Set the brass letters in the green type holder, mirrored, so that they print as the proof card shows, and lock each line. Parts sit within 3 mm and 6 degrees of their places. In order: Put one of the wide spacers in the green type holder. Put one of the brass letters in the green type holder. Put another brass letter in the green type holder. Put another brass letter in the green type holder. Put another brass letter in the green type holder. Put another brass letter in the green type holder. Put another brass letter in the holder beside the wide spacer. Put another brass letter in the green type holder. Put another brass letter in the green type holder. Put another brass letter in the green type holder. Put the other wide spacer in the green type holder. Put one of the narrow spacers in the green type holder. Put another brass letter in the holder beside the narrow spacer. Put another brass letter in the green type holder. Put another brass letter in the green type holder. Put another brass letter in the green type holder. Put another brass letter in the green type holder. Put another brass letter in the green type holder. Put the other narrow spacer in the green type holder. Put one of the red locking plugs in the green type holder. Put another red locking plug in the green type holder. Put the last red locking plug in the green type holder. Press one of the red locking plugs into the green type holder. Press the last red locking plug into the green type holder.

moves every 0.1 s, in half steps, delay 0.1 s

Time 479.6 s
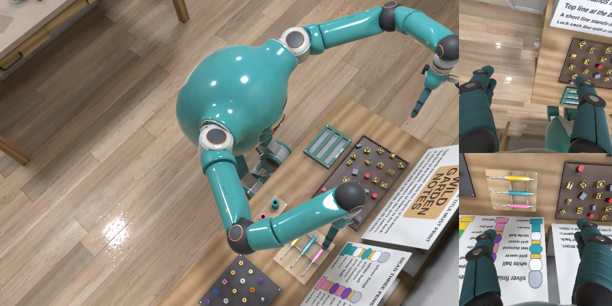C563 R541791328501600499559500581127t500425646i512574647m488574647e475766316 L622791433500600500441500420126t500575645i512426647m488426647e601766496

hold
R500494500 L500494500
R500482500e496480502 L500482500e496480502
R498466502500500498500e494464504 L498466500e494462504
R498452502498500498500e494450508 L498452502498500498500e492450504
R498444500e496444510 L498444502e490448500
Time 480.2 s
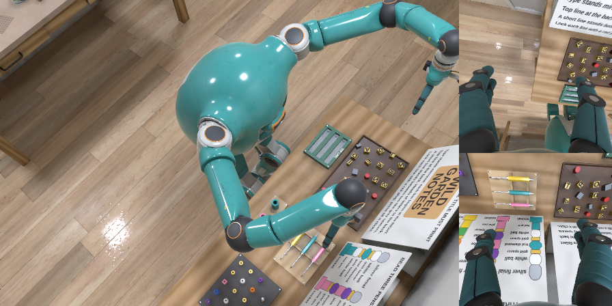C563 R541783328502600499559500581127t500425646i512574647m488574647e475759317 L622783433501600499441500420126t500575645i512426647m488426647e600758497

R500438500e498444512 L500438502500500498500e490448496
R500450502500500498500e496452510 L500450500500500498500e490456496
R498454502e492452510 L498454500e490456498
R498460500e492456510 L498460500e488458500
R498464500e494458512 L498464502e488460500
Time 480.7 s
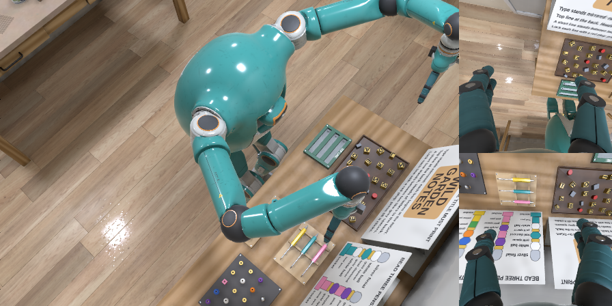C563 R540769329502600498559500581127t500425646i512574647m488574647e473745320 L621769433502600499441500420126t500575645i512426647m488426647e597746496

R500464500e492454514 L500462500e486456502
R500468500e492458514 L500468500e486460500
R500472500e492464516 L500472500e484466500
R500466500e492456520 L500468500e480458500
R500468500e492456524 L500468500e476456498
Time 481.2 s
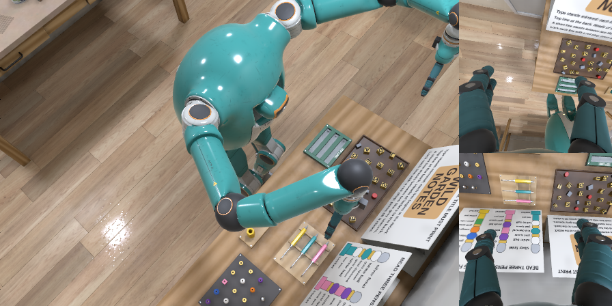C563 R540759329503600498559500581127t500425646i512574647m488574647e471733324 L621759433502600498441500420126t500575645i512426647m488426647e593734496

R502480500e494460528 L502480500e474462492
R504492498500500502500e495466532 L504492498502500502500e472468488
R506510496502500504500e502486520 L506510496e484486488
R504518496 L504516496502500502500
hold
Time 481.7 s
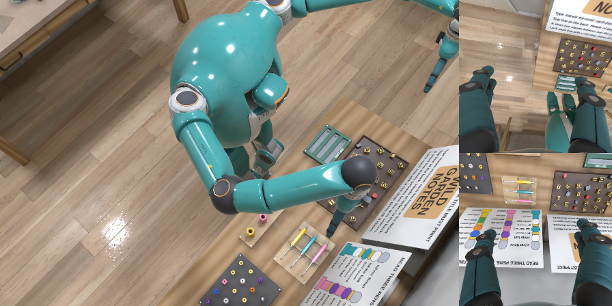C563 R541759328500600500559500581127t500425646i512574647m488574647e472727330 L622759433499600500441500420126t500575645i512426647m488426647e588728493

R500488500 L500488500
hold
hold
B499499496
B496498487
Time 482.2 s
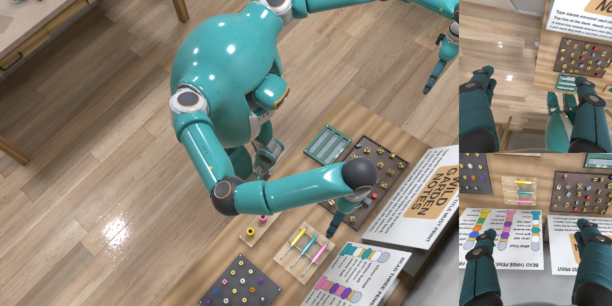C563 R541758328500600499559500581127t500425646i512574647m488574647e471727330 L622758432500600500440500420126t500575645i512426647m488426647e588728493

B493496476
B491494467
B488492458
B485491449
B483490441
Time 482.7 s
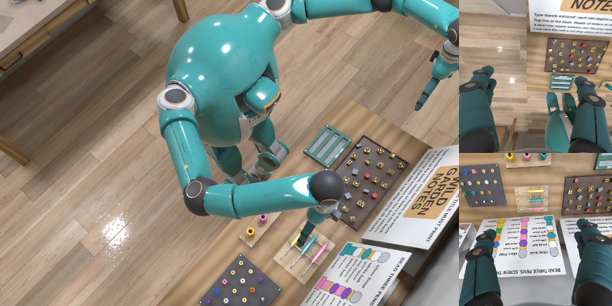C563 R516758320500600499570500572127t500425646i512574647m488574647e447727331 L611758412500600500430500429126t500575645i512426647m488426647e586728477

B482489435
B480488430
B479487426
B478487423
B477487422
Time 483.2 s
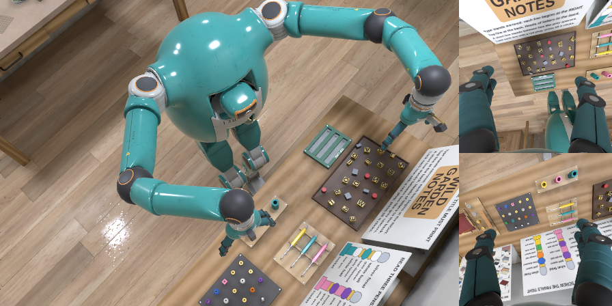C563 R466758314500600499586500550127t500425646i512574647m488574647e402727344 L582758377500600500413500450126t500575645i512426647m488426647e575728446

B477486421
B477486422
B478487424
B479488427
B481489432
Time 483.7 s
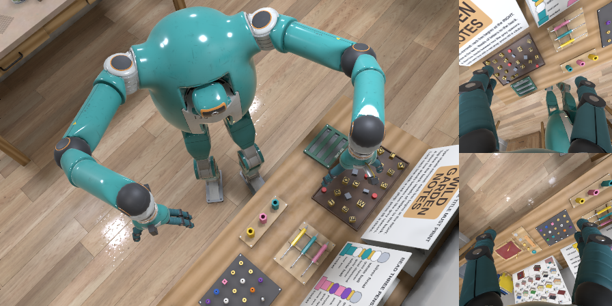C563 R411758323500600499597500523127t500425646i512574647m488574647e359727370 L541758350500600500403500478126t500575645i512426647m488426647e554728418

B482490438
B484490445
B487491453
B489493462
B492495471
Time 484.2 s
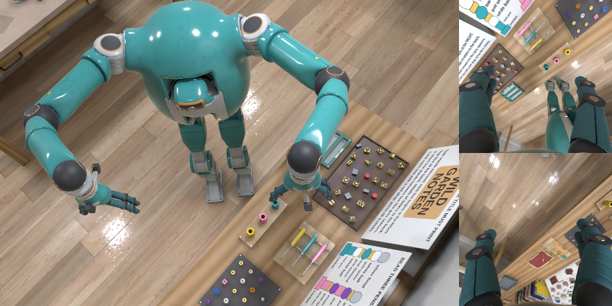C563 R377758339500600499600500503127t500425646i512574647m488574647e335727395 L509758339500600500400500497126t500575645i512426647m488426647e536728403

B495497481
B498498491
hold
hold
hold
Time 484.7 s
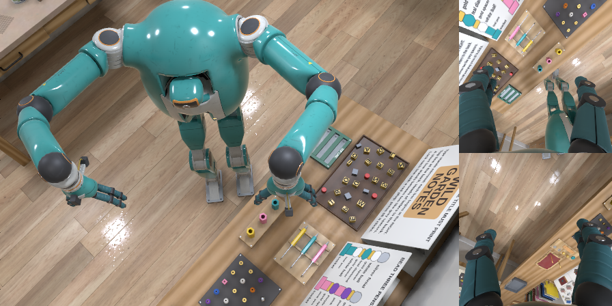C563 R372758342500600499600500500127t500425646i512574647m488574647e332727400 L504758338500600500400500501126t500575645i512426647m488426647e533728401

hold
hold
hold
hold
L520510512500494500500e522494516
L542522525500486500500e547488537
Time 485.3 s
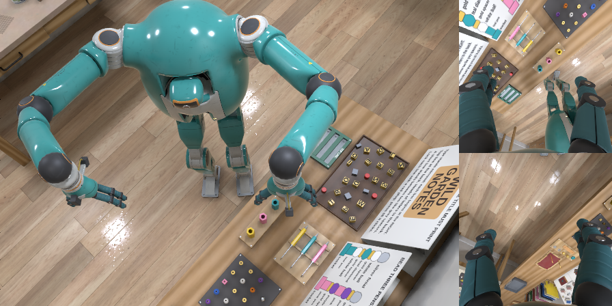C563 R372758342500600499600500500127t500425646i512574647m488574647e332727399 L505759339500600500400500499126t500575645i512426647m488426647e535727402

L571538541500476500500e567494557
L591550553500470500500e579508571
L599556558500468502500e579514579
L599558560500466502500
L599552560500466500500
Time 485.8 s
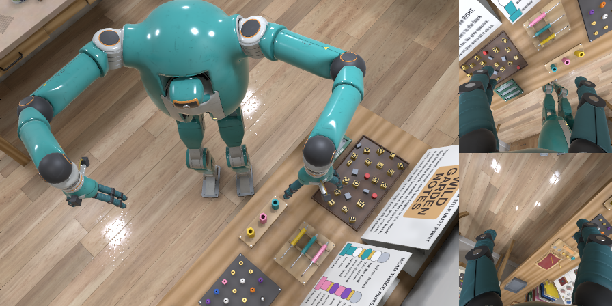C563 R372758342500600499600500500127t500425646i512574647m488574647e332727399 L526771351500600499403500475126t500575645i512426647m488426647e550728417

L601554560502466500500
L601556558500466500500
L599556558500466500500
L599554558500468500500
L597554558500468500500
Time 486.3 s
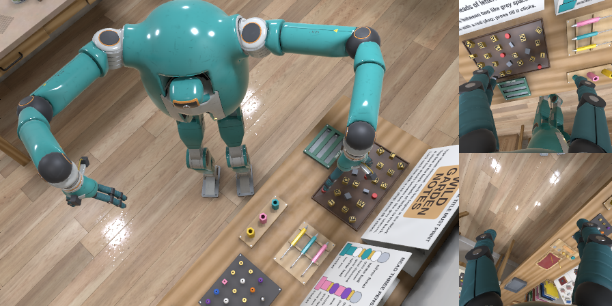C563 R372758342500600499600500500127t500425646i512574647m488574647e332727399 L553786367500600500416500445126t500575645i512426647m488426647e564729439

L591550555500470500500
L581544547500472500500
L561532535500480498500
L536520523500488498500
L516510512500494500500
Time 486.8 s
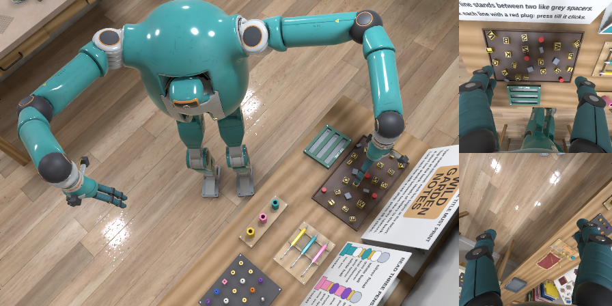C563 R372758342500600499600500500127t500425646i512574647m488574647e332727399 L575798380500600500432500426126t500575645i512426647m488426647e567727453

hold
hold
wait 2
Lt500505497i500492496m500499499
Lt500494502m500509503
Lt500490504i500492496
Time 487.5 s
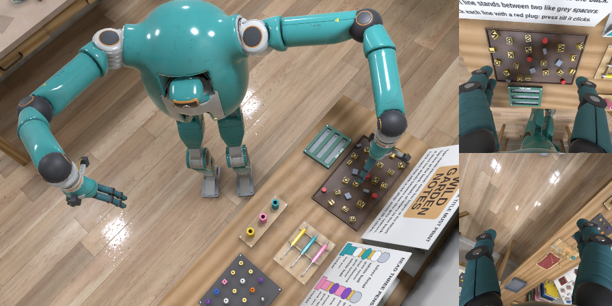C563 R372758342500600499600500500127t500425646i512574647m488574647e332727399 L575798380500600499433499426126t500576645i512421644m488428647e567727453

Li500492496m500509503
Lt500489504i500492496m500509503
Lt500489503i500492495m500509502
Lt500489503i500492495m500509502
Lt500489503i500492495m500509502
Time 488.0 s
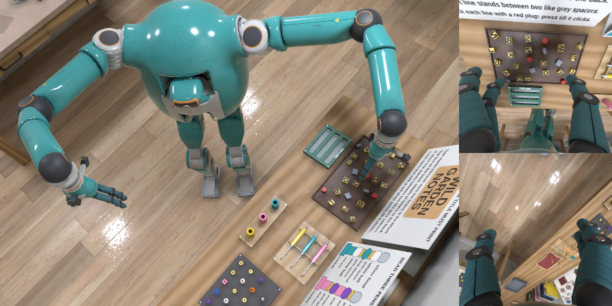C563 R372758342500600499600500500127t500425646i512574647m488574647e332727399 L575798380500600499433499426115t500558651i512409638m488442651e567727453

Lt500489502i500492494m500509501
Li500493494m500509501
Li500493494m500509501
Lt500497500m500509500
Lt500504498m500497498
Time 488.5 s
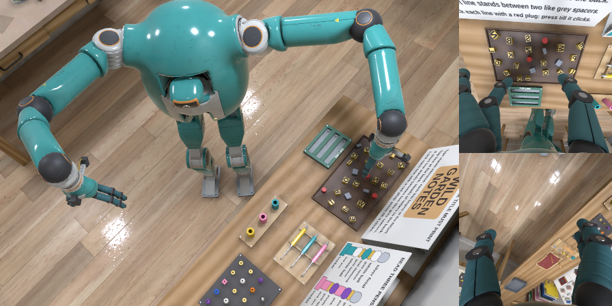C563 R372758342500600499600500500127t500425646i512574647m488574647e332727399 L575798380500600499433499426103t500547653i512398629m488456653e567727453

Lm500509500
Lt500497500i500499499m500509500
Lt500490501m500509500
Lt500490501m500509500
Lm500507499
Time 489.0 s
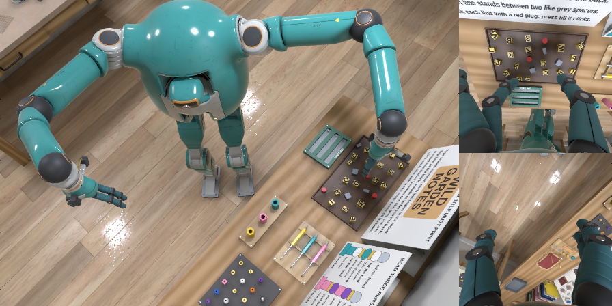C563 R372758342500600499600500500127t500425646i512574647m488574647e332727399 L575798380500600499433499426094t500542653i512397628m488465652e567727453

Lt500496500m500506499
Lm500504499
Lt500498499m500504499
Lt500498499
Lt500498499m500503499
Lt500496499m500503499
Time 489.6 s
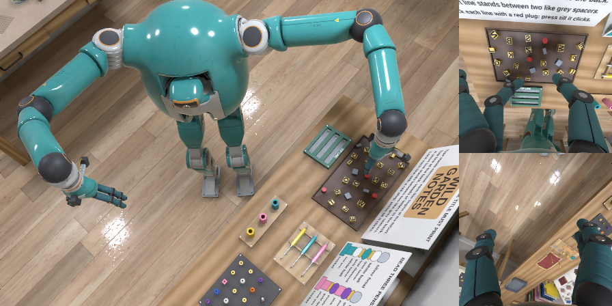C563 R372758342500600499600500500127t500425646i512574647m488574647e332727399 L575798380500600499433499426085t500537652i512397628m488473651e567727453

Lt500496499
Lt500505499m500502499
Lt500505499m500502499
Lt500495499m500502499
Lm500502499
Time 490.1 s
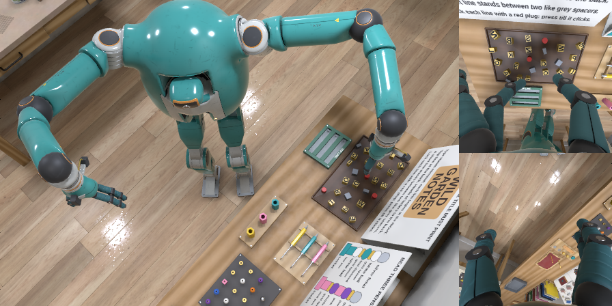C563 R372758342500600499600500500127t500425646i512574647m488574647e332727399 L575798380500600499433499426083t500537650i512397628m488477649e567727453

Lt500492499m500502499
Lt500495499m500502499
Lt500496499m500502499
Lt500496499m500502499
Lt500497499
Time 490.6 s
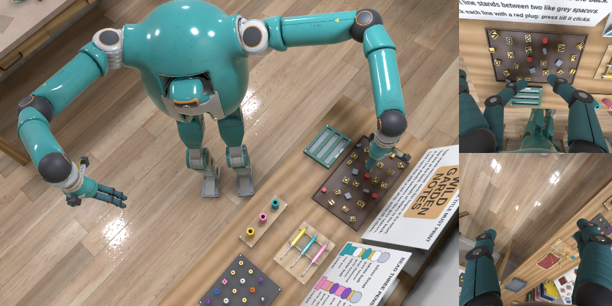C563 R372758342500600499600500500127t500425646i512574647m488574647e332727399 L575798380500600499433499426073t500528649i512397628m488479648e567727453

Lt500497499m500501499
hold
Lt500497498
hold
L500502500502496500500t500497498
L496508496502480500500
L490518490500458500500
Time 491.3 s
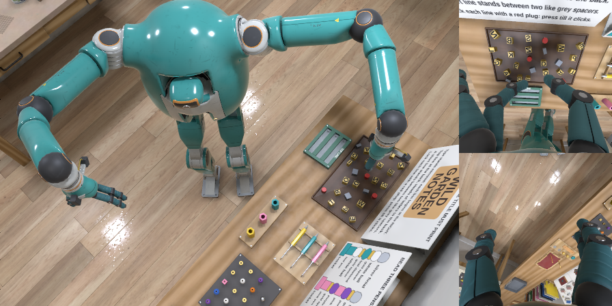C563 R372758342500600499600500500127t500425646i512574647m488574647e332727399 L575799380500600500435500424066t500521646i512397628m488481647e567728453

L482530486500428498500
L476540484502404500500
L476546482502394500500
L476548480502390500500
L474548480502390502500
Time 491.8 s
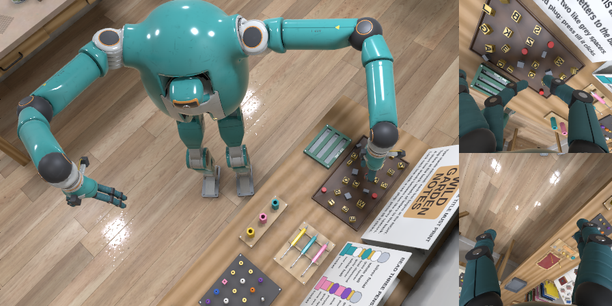C563 R372758342500600499600500500127t500425646i512574647m488574647e332727399 L570808376499600501509502400065t500521645i512397628m488481647e567733447

L474550480502392502500
L474552482500390502500
L476552482500392502500e494514476
L476548484500400502500e494516478
L480542484500414502500e496518484
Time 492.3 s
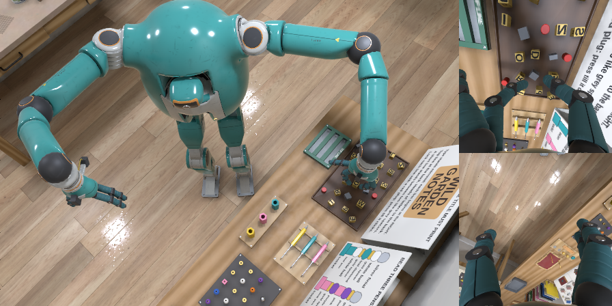C563 R372758342500600499600500500127t500425646i512574647m488574647e332726400 L563822370495600500590504456065t500521645i512397628m488481647e566739440

L486534490500436500500
L490522494500458500500
L496508496498480500500
L498506500
L500504500
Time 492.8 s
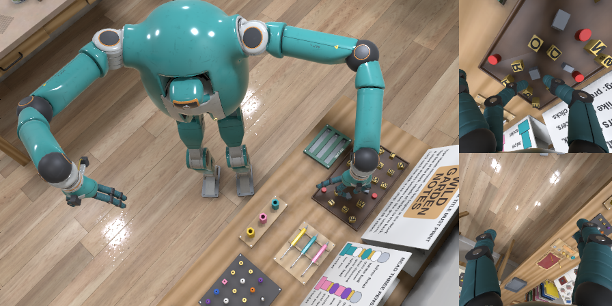C563 R372758342500600499600500500127t500425646i512574647m488574647e332727399 L560829368495600498600505498065t500521645i512397628m488481647e565742438

L500502500500500500500
L500500500
hold
hold
L498502500
L496508500
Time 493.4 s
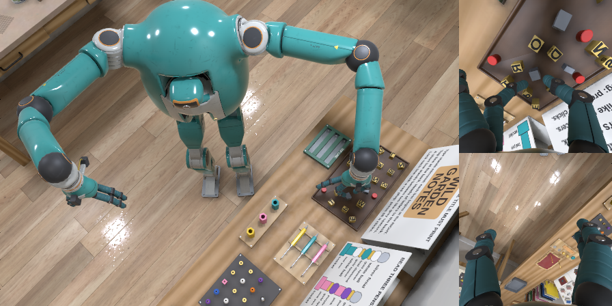C563 R372758342500600499600500500127t500425646i512574647m488574647e332727399 L559829368495600498600505498065t500521645i512397628m488481647e565742438

L496518502
L498526500
L500524500
L500518500
L500510500
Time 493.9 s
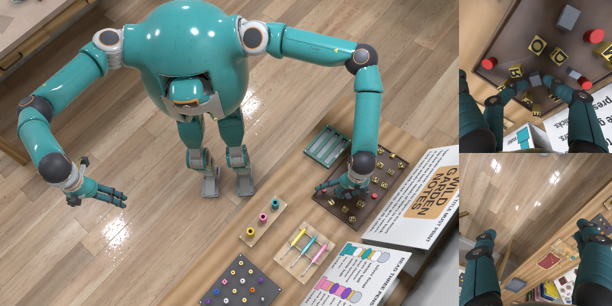C563 R372758342500600499600500500127t500425646i512574647m488574647e332727399 L559835368495600498600505498065t500521645i512397628m488481647e565744437

hold
hold
Lt500495500m500503501
hold
Lm500503501
Lm500505500
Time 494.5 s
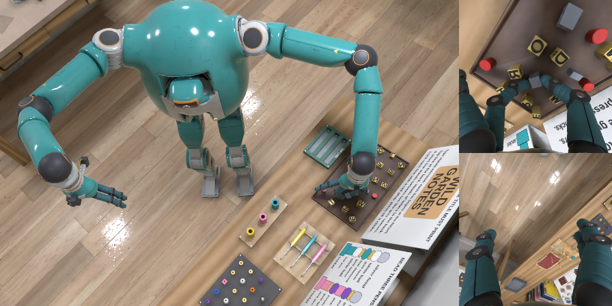C563 R372758342500600499600500500127t500425646i512574647m488574647e332727399 L559835368495600498600505498059t500516645i512397628m488483648e565745437

Lm500505499
Lm500506499
Lt500499500m500506499
Lt500498500m500506499
Lt500496499m500507498
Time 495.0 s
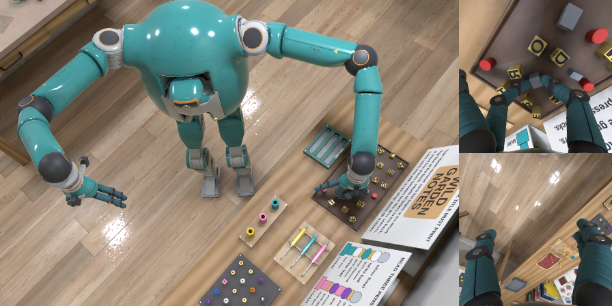C563 R372758342500600499600500500127t500425646i512574647m488574647e332727399 L559835368495600498600505498058t500517646i512397628m488487648e565745437

Lt500495498m500508497
Lt500494497
Lt500494497
L500498500
L500488500
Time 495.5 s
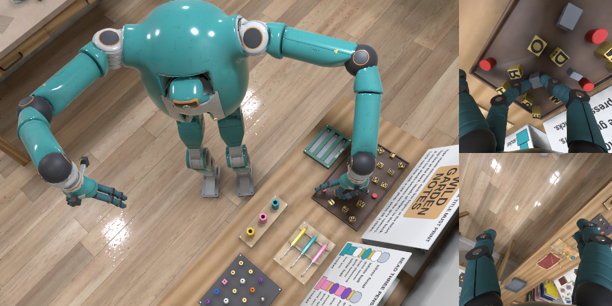C563 R372758342500600499600500500127t500425646i512574647m488574647e332727399 L559835368495600498600505498057t500516645i512397628m488487648e565745437

L500476500
L500468502
L498466506500504500500
L492474518500516500500
L489484536502534498500
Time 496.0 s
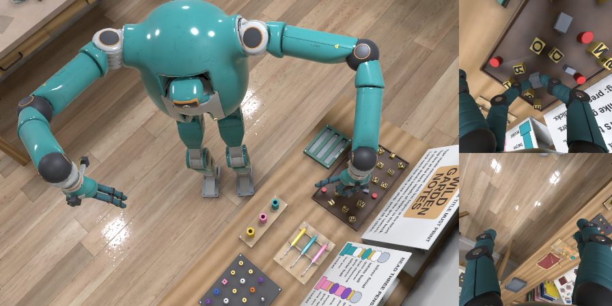C563 R372758342500600499600500500127t500425646i512574647m488574647e332727399 L559828369495600498600505495057t500516645i512397628m488487648e565741439

L481488562502556496500
L473488580502574494500
L471490590500584492500
L471496588500584492500
L473504582500576494500
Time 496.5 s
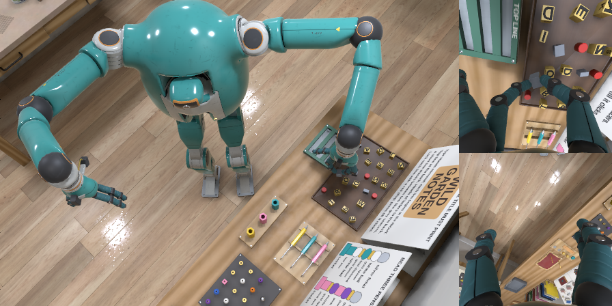C563 R372758342500600499600500500127t500425646i512574647m488574647e332727399 L553825389502600499578498437057t500516645i512397628m488487648e568732451

L477508572500568496500
L483506554498550498500
L489506534498532498500
L494516514500514500500
L496524502
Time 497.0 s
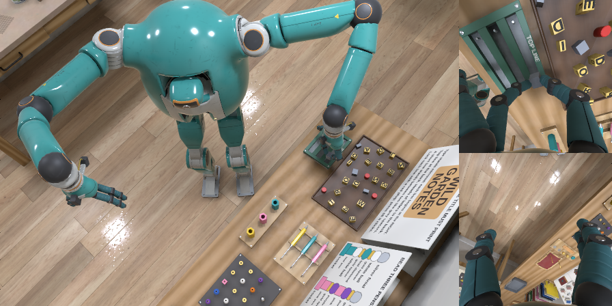C563 R372758342500600499600500500127t500425646i512574647m488574647e332727399 L548828404505600496539495408057t500516645i512397628m488487648e568725462

L498520498
L500510498
hold
hold
hold
hold
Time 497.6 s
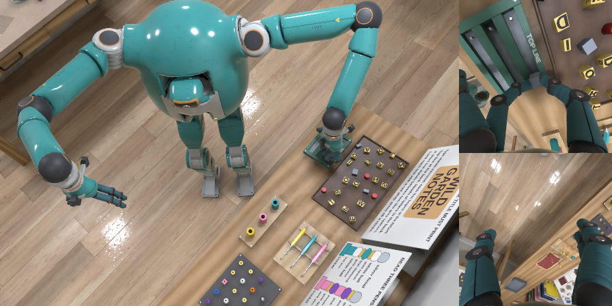C563 R372758342500600499600500500127t500425646i512574647m488574647e332727399 L548831404504600497540495408057t500516645i512397628m488487648e568727460

hold
L500502500500502500500
L500506500500504500500
L500508500500504500500
L500508500
L500506500
L498504500
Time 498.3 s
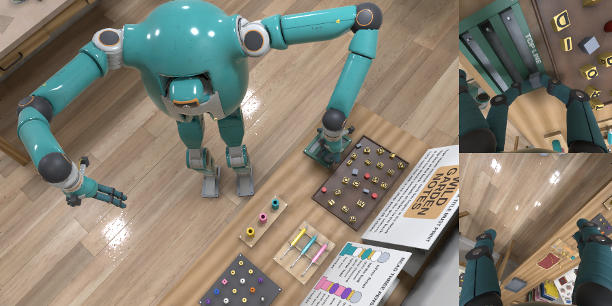C563 R372758342500600499600500500127t500425646i512574647m488574647e332727399 L548832404504600497537495407057t500516645i512397628m488487648e568728459

L496502500
L496502498
L500504496502500500500
L502506494504500504500
L500504494506500506500
